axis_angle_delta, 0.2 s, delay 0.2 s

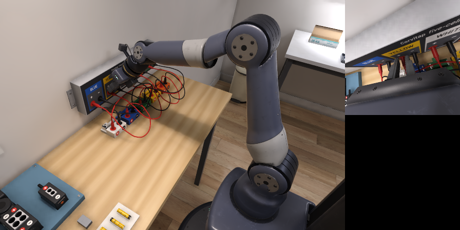R 672 -14 137, 62 14 -77, 2 -99 -17, 17. Base. Camera 146 486 625, 35 -67 -66, -86 -51 7

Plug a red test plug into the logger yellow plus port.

position: -2.9 -1.0 6.4; rotation: 0.21 0.82 0.53 0.1; gripper: 6.3
base: 0.0 0.0 0.0
